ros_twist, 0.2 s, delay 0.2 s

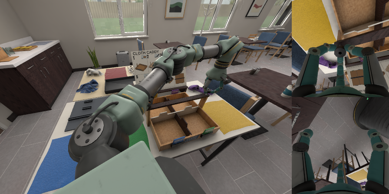R 335 -407 241, 0 0 -100, 0 100 0, 142, tips 0 -82 147, 71 41 147, -71 41 147. L 643 280 192, 0 0 -100, -100 6 0, 24, tips 0 20 145, 17 -10 145, -17 -10 145. Base. Head 58 40. Camera 71 71 548, 40 65 -64, 85 -53 0

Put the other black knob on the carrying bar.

right_twist: {linear: {x: 0.000, y: 0.000, z: 0.000}, angular: {x: 0.00, y: 0.00, z: 0.00}}
right_gripper: {position: 0.142}
right_thumb: {thumb_x: 0.000, thumb_y: 0.000, thumb_z: 0.000}
right_index: {index_x: 0.000, index_y: 0.000, index_z: 0.000}
right_middle: {middle_x: 0.000, middle_y: 0.000, middle_z: 0.000}
left_twist: {linear: {x: 0.000, y: 0.000, z: -0.013}, angular: {x: 0.00, y: 0.00, z: 0.00}}
left_gripper: {position: 0.010}
left_thumb: {thumb_x: 0.000, thumb_y: 0.000, thumb_z: 0.000}
left_index: {index_x: 0.000, index_y: 0.000, index_z: 0.000}
left_middle: {middle_x: 0.000, middle_y: 0.000, middle_z: 0.000}
cmd_vel: {linear: {x: 0.000, y: 0.000}, angular: {z: 0.00}}
head: {pan: 0.00, tilt: 0.00}
